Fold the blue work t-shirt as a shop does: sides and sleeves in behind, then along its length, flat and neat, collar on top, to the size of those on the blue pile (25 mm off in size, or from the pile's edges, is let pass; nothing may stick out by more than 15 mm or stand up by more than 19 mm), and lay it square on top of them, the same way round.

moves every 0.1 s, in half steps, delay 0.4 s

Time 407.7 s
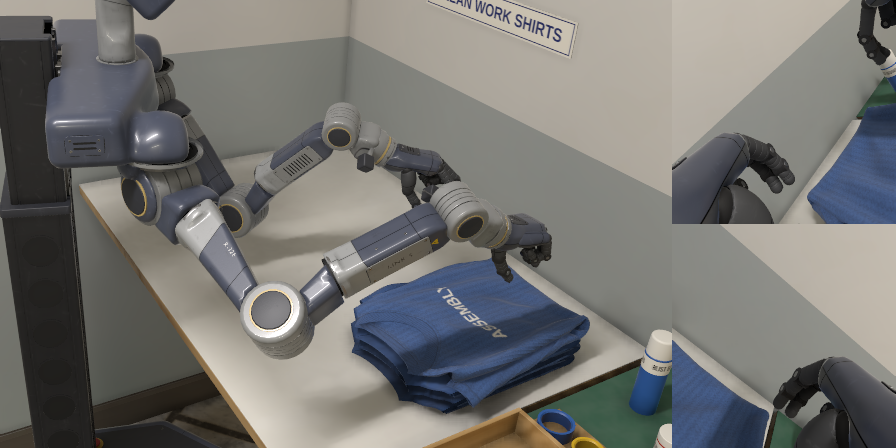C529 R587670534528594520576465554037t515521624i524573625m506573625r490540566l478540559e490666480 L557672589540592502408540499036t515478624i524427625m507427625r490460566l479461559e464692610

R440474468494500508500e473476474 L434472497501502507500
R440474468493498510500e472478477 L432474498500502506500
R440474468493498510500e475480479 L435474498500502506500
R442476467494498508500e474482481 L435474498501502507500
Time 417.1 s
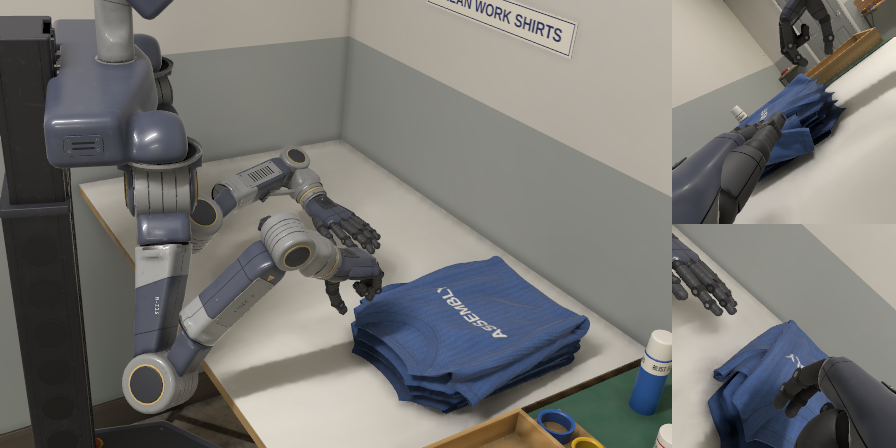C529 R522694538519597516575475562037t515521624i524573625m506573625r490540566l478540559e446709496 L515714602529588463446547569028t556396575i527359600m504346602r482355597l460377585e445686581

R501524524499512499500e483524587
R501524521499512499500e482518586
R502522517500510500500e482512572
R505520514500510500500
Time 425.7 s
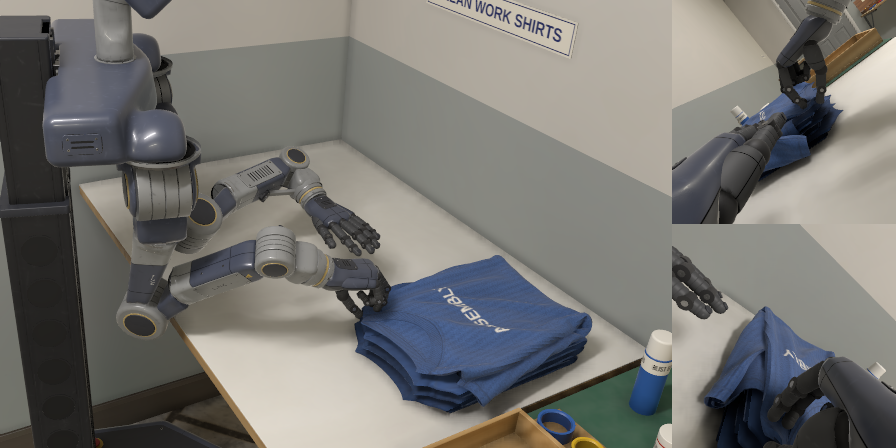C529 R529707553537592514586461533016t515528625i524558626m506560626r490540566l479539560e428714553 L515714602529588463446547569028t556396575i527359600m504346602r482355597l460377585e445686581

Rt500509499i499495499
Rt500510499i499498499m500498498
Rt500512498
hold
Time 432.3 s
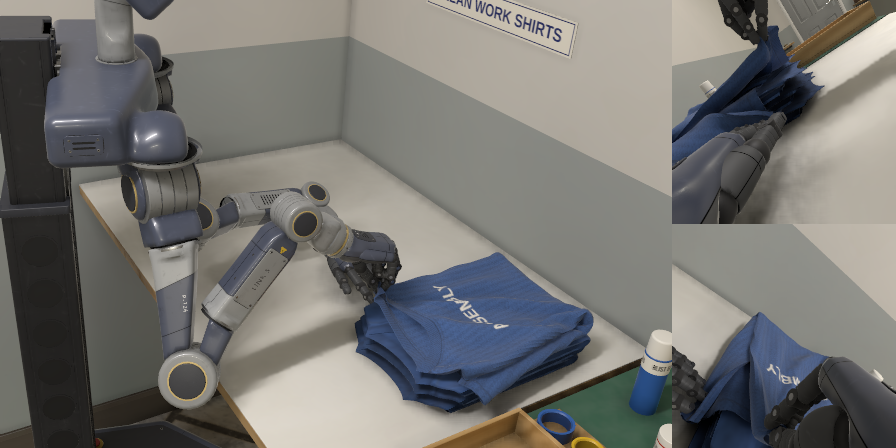C529 R532693550527596512588471537000t513541625i525550626m506552625r490543556l478542551e457710501 L522732590517592465441538571028t556396575i527359600m504346602r482355597l460377585e443688581

R499488499 L500484500
R499488499 L500484500
R499488499 L501484499
R499488499 L500484497
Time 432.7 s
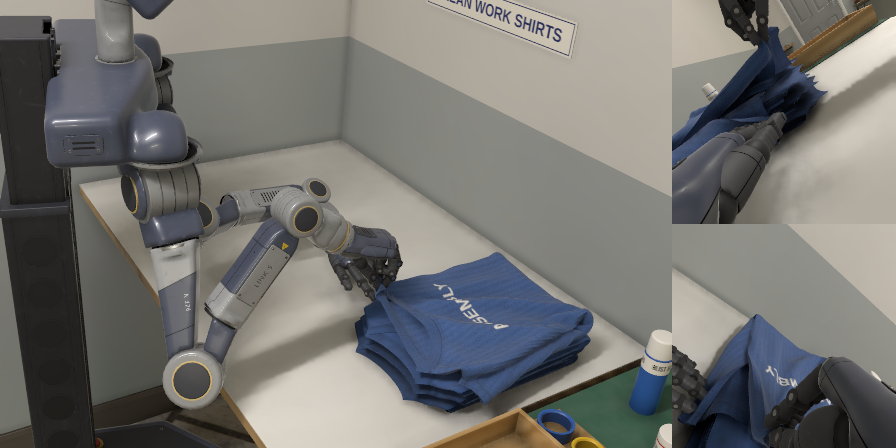C529 R532691550527596512588471537000t513541625i525550626m506552625r490543556l478542551e459708499 L522729589517592465441538571028t556396575i527359600m504346602r482355597l460377585e443686580

R499490499 L500486497
R499490499 L500486497
R499490499 L502488496
R497492500 L500488494
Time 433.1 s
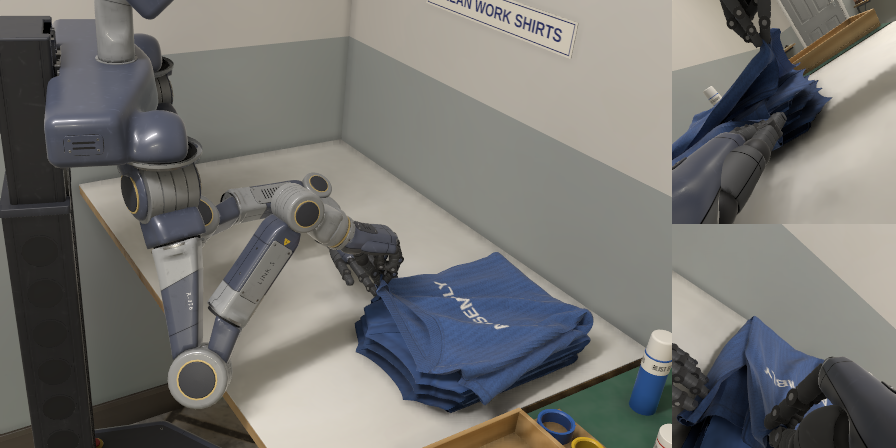C529 R533688549527596512588471537000t513541625i525550626m506552625r490543556l478542551e462706497 L523726589517592465441538571028t556396575i527359600m504346602r482355597l460377585e444685580

L502490493
L503490492
L505492490e504490493
L506494489
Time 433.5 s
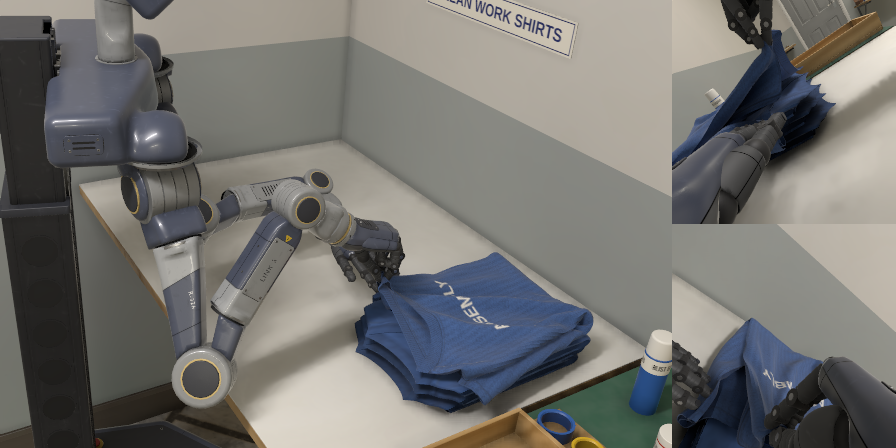C529 R533686549527596512588471537000t513541625i525550626m506552625r490543556l478542551e463705496 L523723588517592465441538571028t556396575i527359600m504346602r482355597l460377585e444684579

R497498500 L506496489
L505498490
L505498490
L505498490
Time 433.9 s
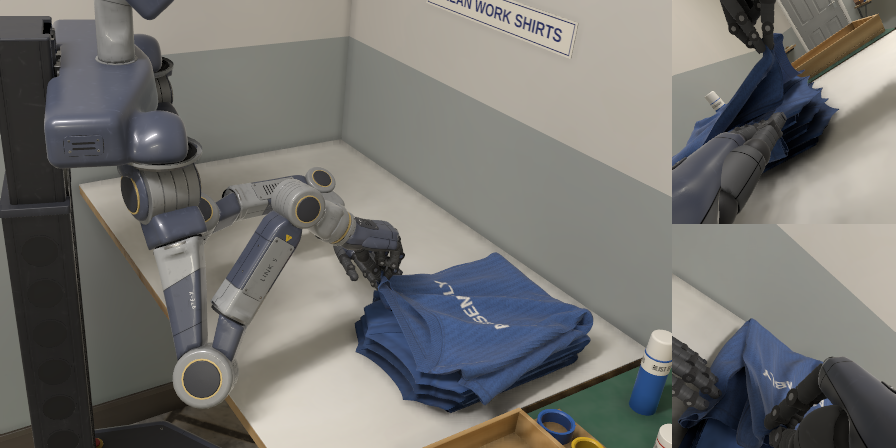C529 R533686549527596512588471537000t513541625i525550626m506552625r490543556l478542551e464705496 L525722586517592465441538571028t556396575i527359600m504346602r482355597l460377585e444683578

hold
L499500499
Li500497496
hold
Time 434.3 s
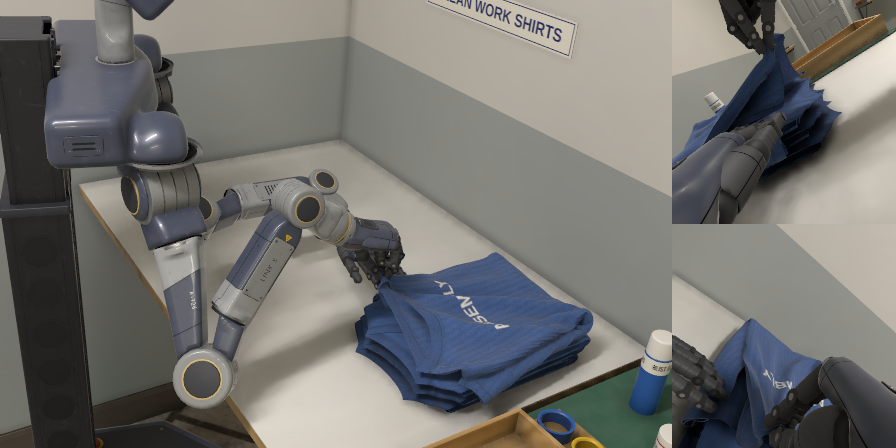C529 R533686549527596512588471537000t513541625i525550626m506552625r490543556l478542551e464705496 L526721583517592464441538571029t556396575i527359600m504346602r482355597l460377585e444682578

Li500496495
Li500496494
L499502501i500497495
L500502500i500498498
L499502499
L500502497
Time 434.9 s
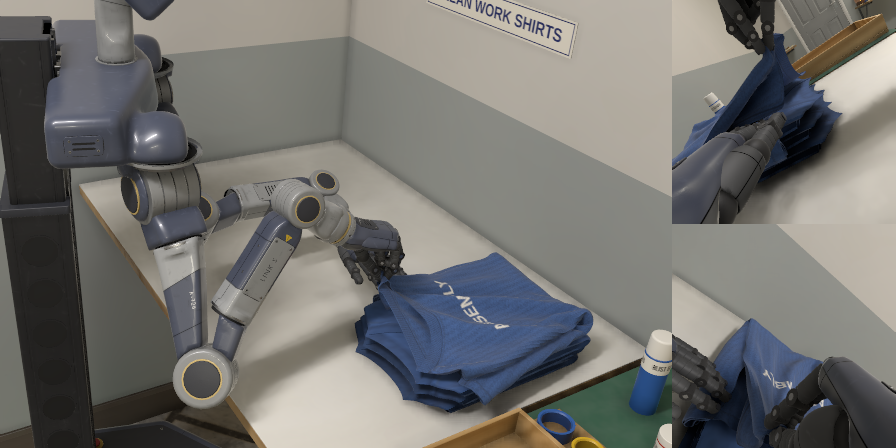C529 R533686549527596512588471537000t513541625i525550626m506552625r490543556l478542551e464705496 L527722583517592464441539571029t556396575i527358599m504346602r482355597l460377585e444682577

L503500494i500499498m500501501
L503500492i500500499
L503500492i500501500r500501501
L503500492i500501501
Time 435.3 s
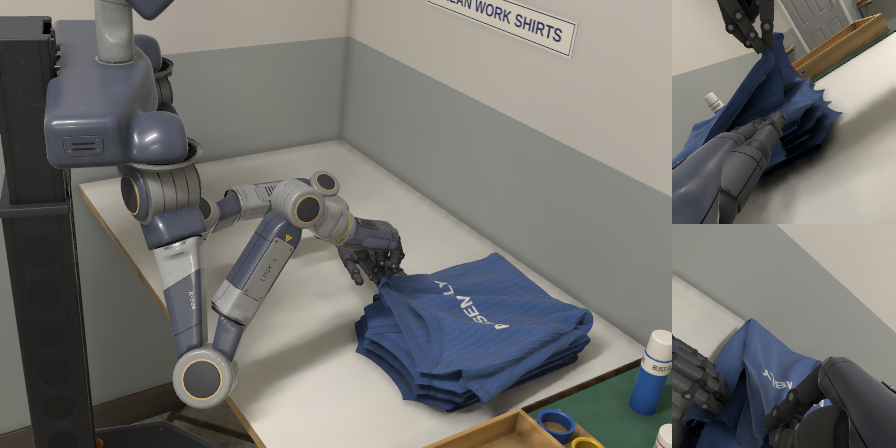C529 R533686549527596512588471537000t513541625i525550626m506552625r490543556l478542551e464705496 L527722583518592464441539571030t556396575i527356596m504346601r482355597l460377585e444682578

L503500492r500502502
L503500492
L503500492
L504500493r500502502
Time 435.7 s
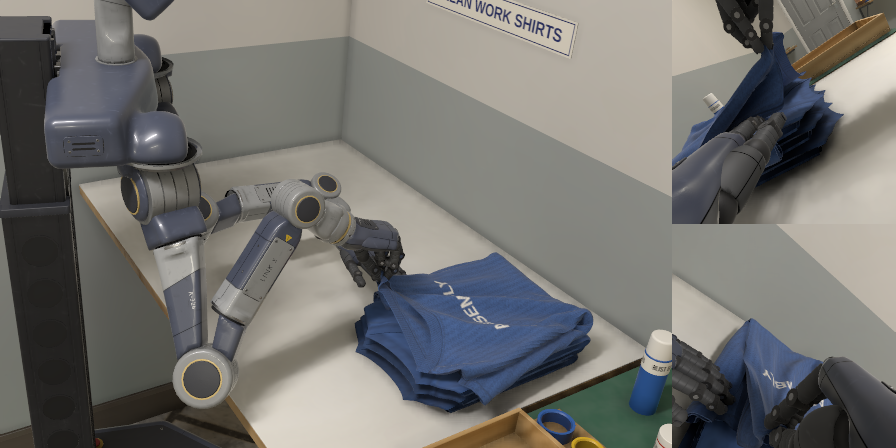C529 R533686549527596512588471537000t513541625i525550626m506552625r490543556l478542551e464705496 L528722581518592464441539570030t556396575i527356596m504347602r482354596l460377585e444682577

L504500493
L503500492r500502503
L503500492
L503500492e503490497
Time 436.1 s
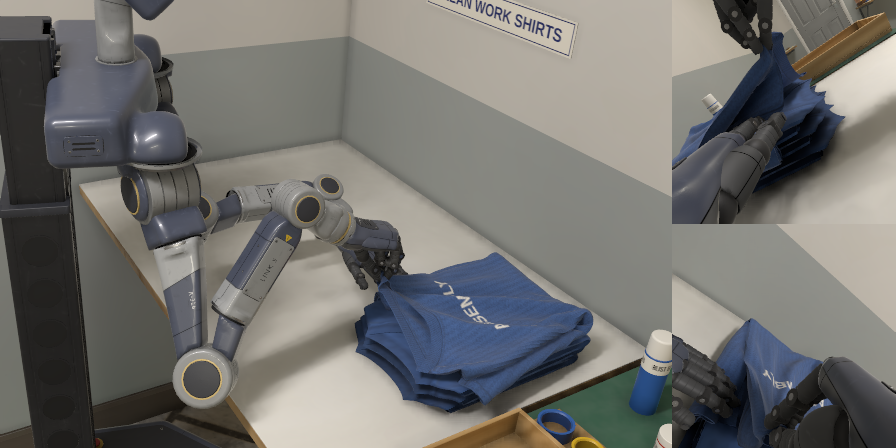C529 R533686549527596512588471537000t513541625i525550626m506552625r490543556l478542551e464705496 L529722579518592464441539570030t556396575i527356596m504347602r482355597l460377585e444682577

Re500494494 L503500494
L504500493
L503500492
L502500493501500501500r500502502
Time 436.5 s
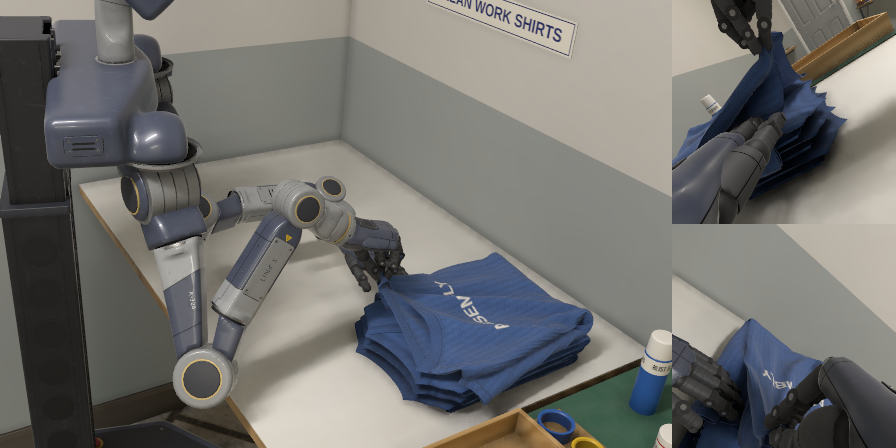C529 R533686549527596512588471537000t513541625i525550626m506552625r490543556l478542551e464705496 L530722577518592464441539571029t556396575i527356596m504347602r482355597l460377585e444682577

Ll500500499
hold
Ll500501500
hold
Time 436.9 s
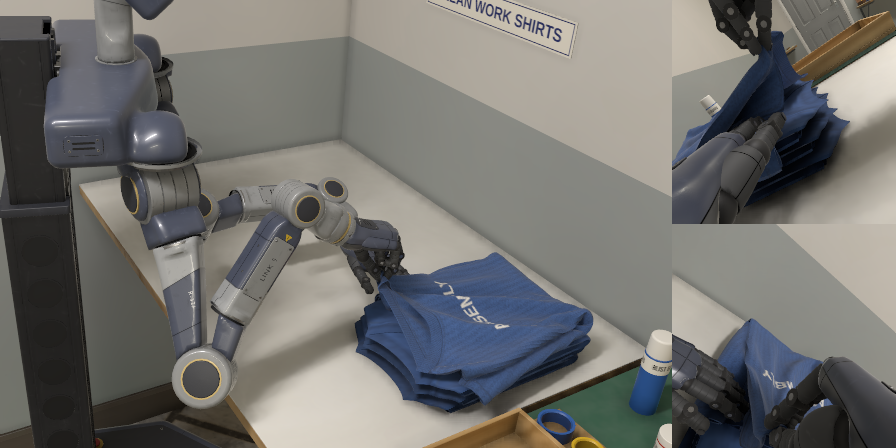C529 R533686549527596512588471537000t513541625i525550626m506552625r490543556l478542551e464704495 L531722576518592464441539570029t556396575i527356596m504347602r482355598l460377585e445680577

Ll500500501
R499498501
R501496499
R504494496
R504492496
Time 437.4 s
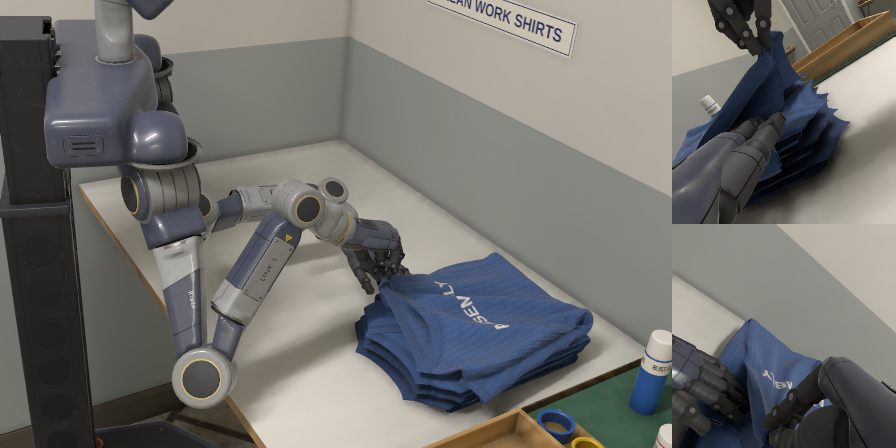C529 R533686549527596512588471537000t513541625i525550626m506552625r490543556l478542551e464704495 L532722575518592464441539570029t556396575i527356596m504347602r482355598l460377585e444680576

R504490496
R507490493
R510490493 Lr501501502l500500499
R509490495
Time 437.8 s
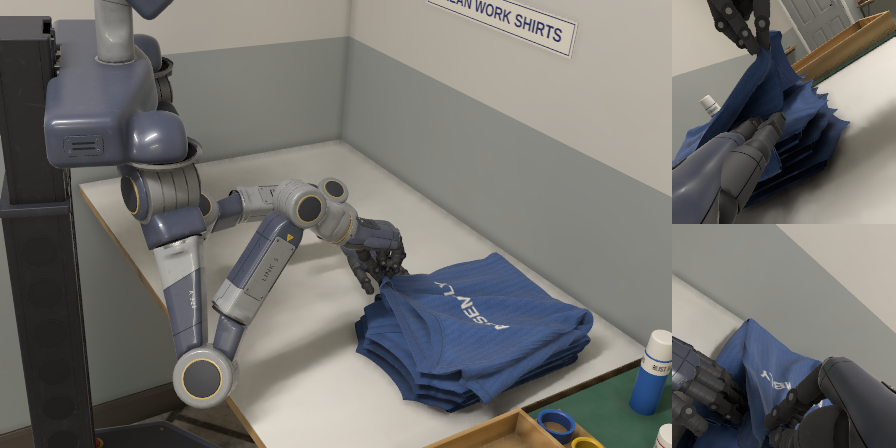C529 R534686548527596512588471537000t513541625i525550626m506552625r490543556l478542551e465704494 L532722575518592464441539570029t556396575i527356596m504347602r482355598l460377585e444680576

R507490493 Ll500501500
R509490492
R510488493 Lr500502501
R510488493 Lr500502501
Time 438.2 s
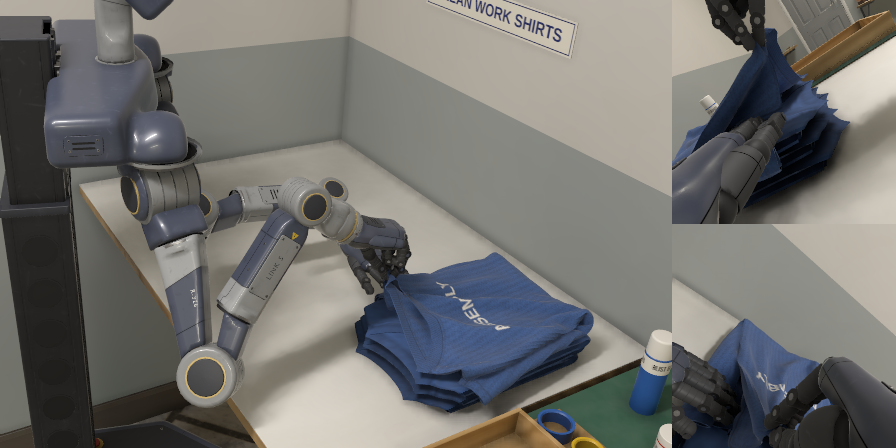C529 R536684547527596512588471537000t513541625i525550626m506552625r490543556l478542551e467702493 L532722575518592464441539570029t556396575i527356596m504347602r482355597l460377585e444680576

R509490492 Lr500502500
R507490493 Lr500502500
R507490493 Lr500501498
R506490495
